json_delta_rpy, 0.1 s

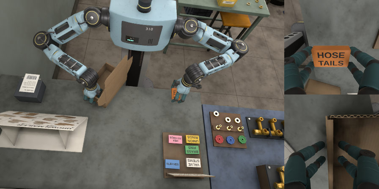R 360 -226 48, 0 0 -100, -89 46 0, 26, tips 18 -21 131, 19 21 131, -19 22 131, -19 -21 132. L 337 227 136, 0 -12 -99, 100 -1 0, 69, tips 19 42 131, 19 -44 131, -19 -44 131, -19 42 131. Base. Camera 832 -50 1062, -45 9 -89, -4 99 12

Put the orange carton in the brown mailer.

{"right": {"grip": 0.14, "thumb": {"thumb_x": 0.0, "thumb_y": 2.6, "thumb_z": 0.0}, "index": {"index_x": 0.0, "index_y": -2.9, "index_z": 0.0}, "middle": {"middle_x": 0.0, "middle_y": -3.0, "middle_z": 0.0}, "ring": {"ring_x": 0.0, "ring_y": 3.5, "ring_z": 0.0}}, "left": {"grip": 0.49}}
